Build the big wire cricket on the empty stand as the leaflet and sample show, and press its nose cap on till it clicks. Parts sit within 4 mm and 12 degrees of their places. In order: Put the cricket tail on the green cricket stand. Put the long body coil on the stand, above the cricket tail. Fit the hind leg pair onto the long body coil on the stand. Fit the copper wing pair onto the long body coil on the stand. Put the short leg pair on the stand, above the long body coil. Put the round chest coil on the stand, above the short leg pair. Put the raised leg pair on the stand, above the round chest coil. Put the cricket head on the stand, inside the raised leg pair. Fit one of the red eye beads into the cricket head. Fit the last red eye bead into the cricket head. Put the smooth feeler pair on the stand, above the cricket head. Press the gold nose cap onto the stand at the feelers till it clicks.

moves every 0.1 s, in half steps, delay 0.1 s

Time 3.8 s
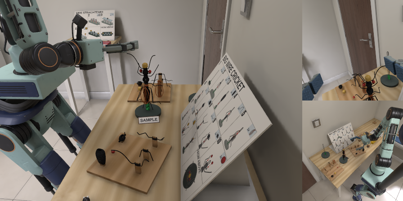C529 R470546426551511585586492449138e412457393

hold
R500494500
R500480500e499480503
R500464500e500464500
R500456500e500456500
R500456500e499456503
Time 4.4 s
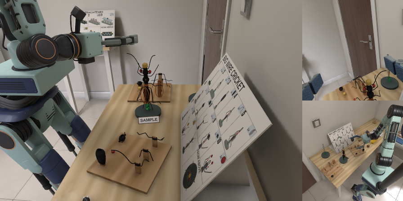C529 R470539426551511585586492449138e411450394

R500462500e501462497
R500480500e504476492
hold
R500500500
hold
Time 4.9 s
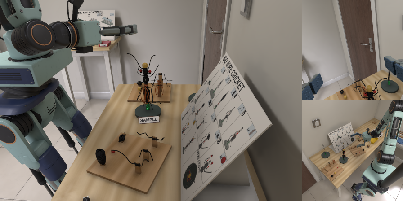C529 R470534426551511585586492449138e412445393

hold
hold
B503503500
B510510500
B517517500
B520519500
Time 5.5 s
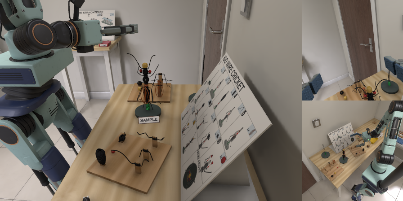C529 R472533428552511585586492449138e416445397

B515515500
hold
hold
hold
hold
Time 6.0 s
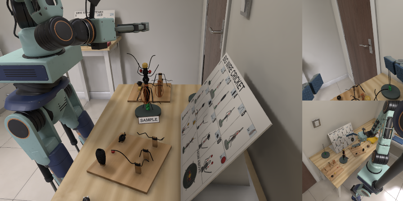C529 R478533433551511585586492449138e420445400

hold
hold
hold
R500502500
R498510501500500506500
R495524504498500515500e497500499
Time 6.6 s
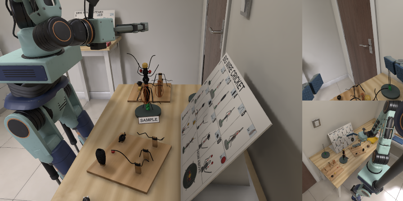C529 R478534433551512585586493449138e420445400

R489538505495498525500e493500498
R483554505494500535500e492500496
R480568502492502542500e490500495
R475578499488504550500e491502497
R470588491484506555500e489498497
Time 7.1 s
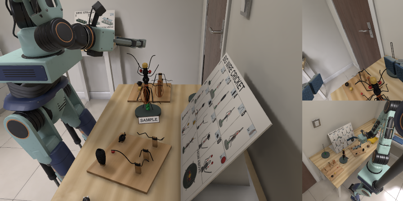C529 R474548434545530584584516449138e418445398

R467594481480512558500e486498496
R466600471474518558500e484498495
R468598458469522556500e482496497
R471592442467530554500e481496500
R477584427462536547500e481496500
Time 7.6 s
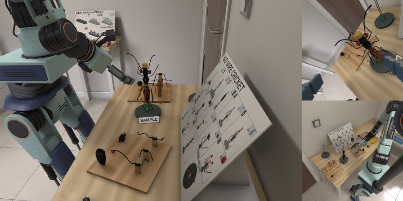C529 R465574427531566568558543431138e414446395

R487572418459540538500e481496500
R499558408459546530500e483496499
R512542404460548519500e484496501
R524524401463550507500e483498499
R532508402464550499500e483498499
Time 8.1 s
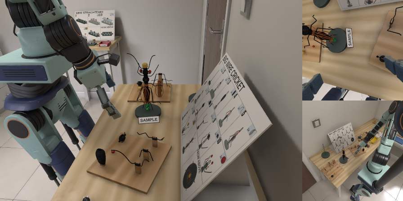C529 R465590403529592528513525404138e409446394

R539494408468548491500
R542482420474542483500
R541476431477538480500e482500497
R538472440483534478500e487500498
R536470455487526479500e489500497
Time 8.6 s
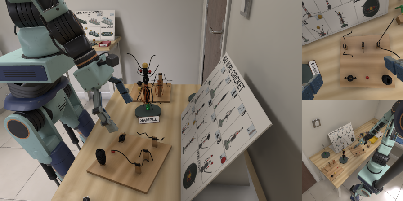C529 R475587381543590490474502403138e406446393

R529472466490520482500
R518480478494514487500
R511488488496508493500
hold
hold
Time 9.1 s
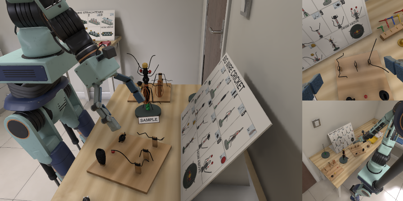C529 R481581374551583478461500408138e404446393

hold
R501512497502500499484
R505522496502500499464
R507526496
R508526498498502501460
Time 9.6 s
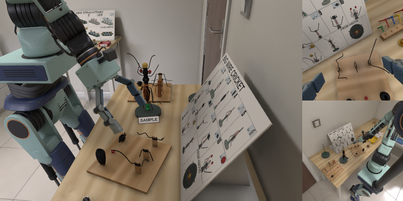C529 R482585373551583479461501408120e405449389

R508524498498502501468
R505522496500500500462
R505522496
R505524496500502500471e517520482
R508526498e519520481
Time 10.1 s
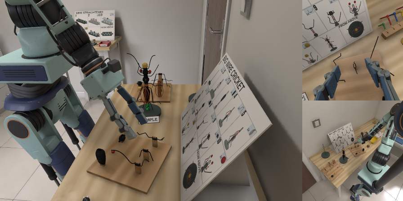C529 R483591373551583478460500408060e409455383

R508526498500502500477e516524478
R509532495e517532474
R511540495e520540471
R513544494e520542471
R513540496e519540475
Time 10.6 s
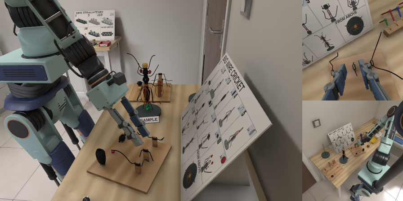C529 R486600371551583477459500409033e414464376

R510532497e515532481
R508522498e510522486
R504512499e506512494
Re501504497
hold
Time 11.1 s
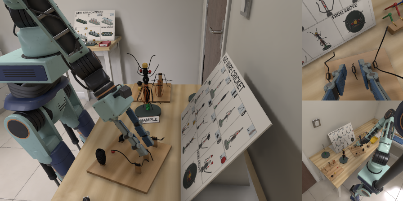C529 R488607371551583477459500409033e417469373

R499498498500500500467
hold
hold
hold
hold
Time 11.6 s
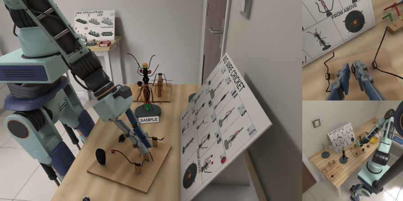C529 R488606371551583477459500409008e417469373

hold
hold
R500496500
R500490500
R500484500
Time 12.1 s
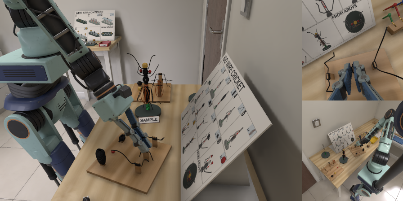C529 R488605370551583477459500409008e416468373

R500484500
R500486500
R500488500
R501492502
hold
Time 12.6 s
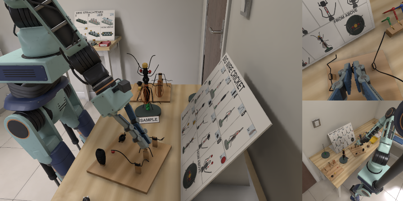C529 R488602371551583477459500409008e415465376

hold
hold
R501486502
R505472509
R513458527500504500500
R525448547500508500500
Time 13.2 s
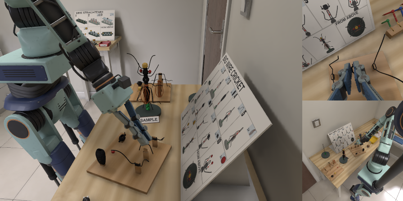C529 R489598372551583477459500409008e416460380

R531440559500516500500
R533436565500522500500e549434602
R534432569500526500500e546434620
R537432570500530500500
R538434570500532500500
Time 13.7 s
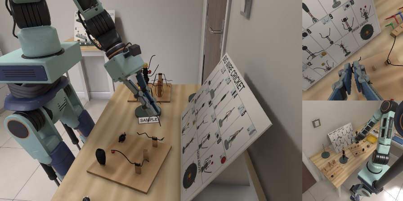C529 R497581389546583468443500418008e427443408

R540434569500534500500
R541436571500536500500
R542442573502536499500
R541456579503536501500e529508525
R541468584501538502500e548520514
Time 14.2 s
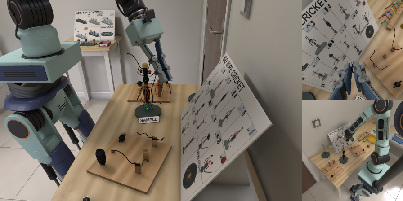C529 R508564408534583455420501440008e432438427

R540482588500538500500e566530517
R539494593500536500500
R538498595500536500500
R538500595500534500500
R538498595502532499500
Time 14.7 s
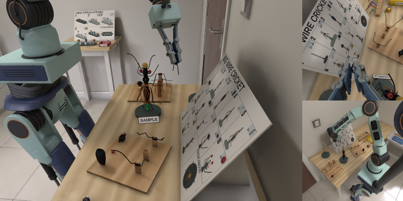C529 R519560433516583446404500471008e451449434

R538498595502532499500
R537498591499528498500
R535500585499524498500
R535502571499520498500
R535504552500514500500
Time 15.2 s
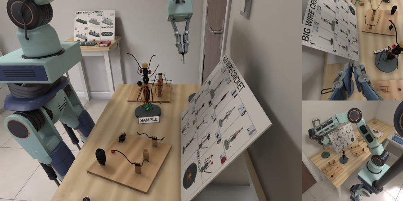C529 R528560457501583444400500498008e467464449

R529504533500508500500
R520504517
R510502505
hold
hold
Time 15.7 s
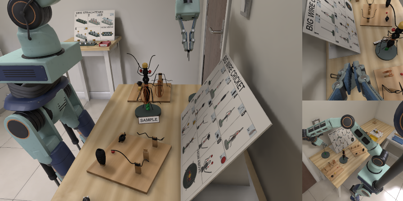C529 R534561464498583444400500503008e471469453

hold
R513500500502504499500
R527500498502508499500
R541502498500514500500
R547504498500516500500
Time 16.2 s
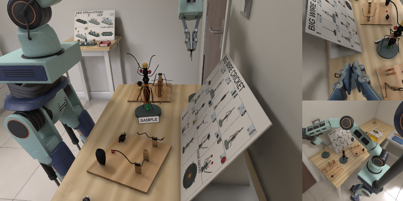C529 R539560463495583445400500509008e474475455

R549504497499516498500
R544504495499512498500
R533502498
R522502497
R512502498
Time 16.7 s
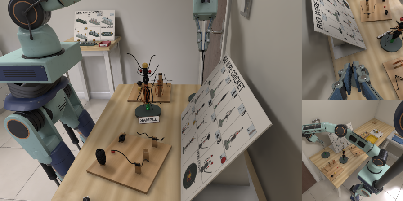C529 R549561462490584446402500518008e479488461

R504506499
R500510500
R500512500
R500512500
R500512500
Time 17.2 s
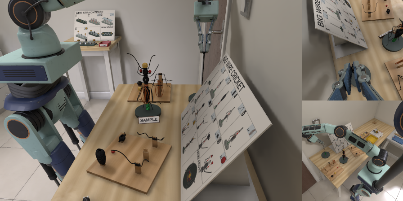C529 R550564462490583446402500518008e479490461

R500508500
hold
hold
hold
R498512501
R498528501
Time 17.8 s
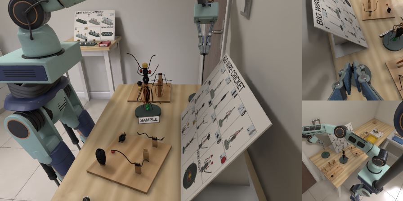C529 R550565462491584446402501518008e480490461

R498546501
R501560502
R499568503
R500572500
R500568500
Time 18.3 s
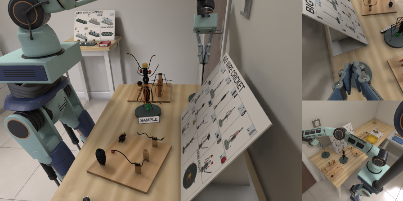C529 R550579462490583446402500518008e482498462

R500570500
R501570502
R500568500
R500562500
R500552500
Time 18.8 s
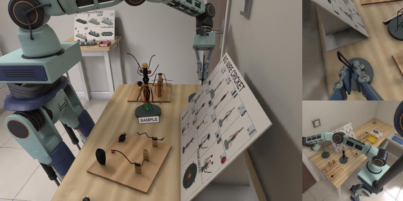C529 R550597462490583446402500518008e484509463

R501538502
R501524502500500500511
R501512502
hold
hold
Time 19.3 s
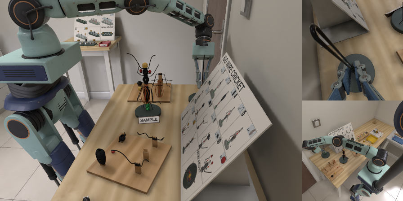C529 R550604463490583446402500518019e484514465

hold
hold
R502488506
R502474514
R503460522
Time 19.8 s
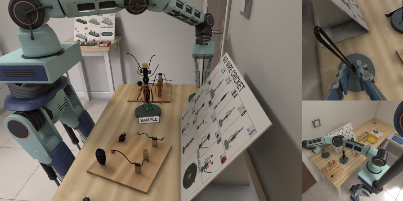C529 R550602464490583446402500518019e483513465

R503454524
R503444518
R501436510
R499432504
R500430500
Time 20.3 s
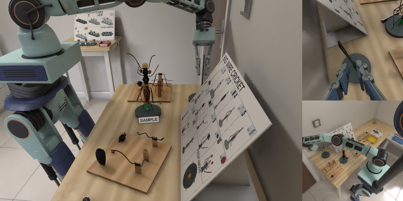C529 R551586468491583446402500518019e482505467

R499430498
R499428498
R498428501
R497430497
R490432476
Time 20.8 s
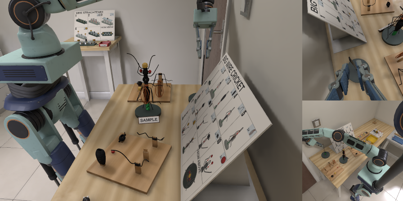C529 R551567468491584446402501518019e480495466

R480440450
R465456427
R450480419500500500504
R442494415498500501500
R440500416499500503505
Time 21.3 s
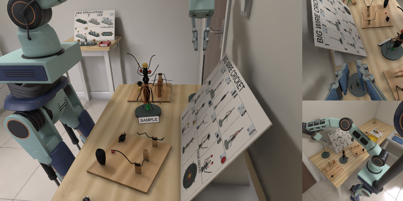C529 R541557449492583445401501517023e473472448

R439504418499498503500
R439504418499498503500
R438502417497500503500
R438502415497500503505e455456451
R438504417498498501500e452458454
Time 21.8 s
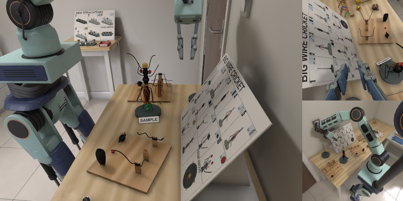C529 R524558427492582443401501515030e461457434

R439502418498498501504
R439502418496498501500
R439504418497498503503
R437508419
R434512424498498501503
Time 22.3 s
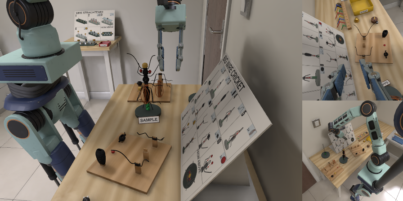C529 R507560405493581441401500513037e447448426

R428520430496498501500
R424528438496498501503
R422536445e472488484
R420542452498498501500e480492481
R420548460496498501500e489498485
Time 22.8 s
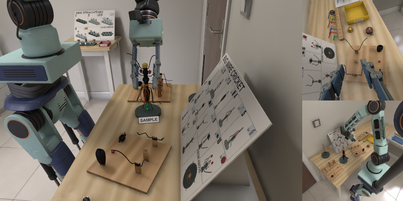C529 R487568388494579439401501511043e438443422

R420552464496498501505
R418554467498498501500
R418554467498498501500
R420554466
R427552468498498501503
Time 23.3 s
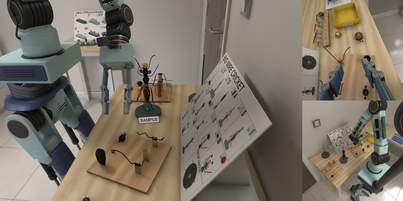C529 R465582379495578437400501509048e440445417

R449542476
R470534484e515528462
R481532485e498538425
R488528487498500501500e485544410
R495524489e485542425
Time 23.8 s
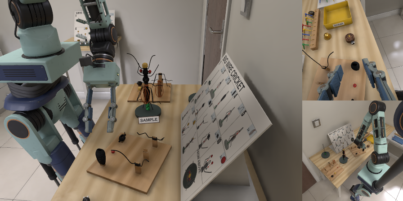C529 R456592374495577436400500508051e441454401

R501514496e491524459
Re497508484
hold
hold
R499512496e498516480
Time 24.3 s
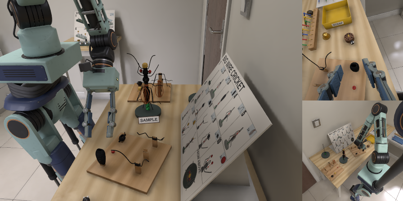C529 R456594374495577436400501508051e440458396

R500526492e496536455
R498538488e494554439
R500542487e494560439
R498540488500500500500e495554451
R498536488e499544465
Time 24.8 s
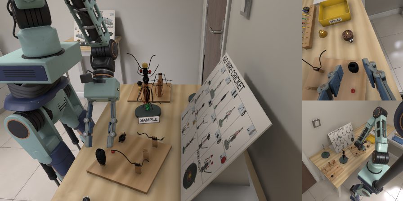C529 R456603371495577436400500508051e439471382

R498528488e499532475
R500520492e499522484
hold
R499502498
hold
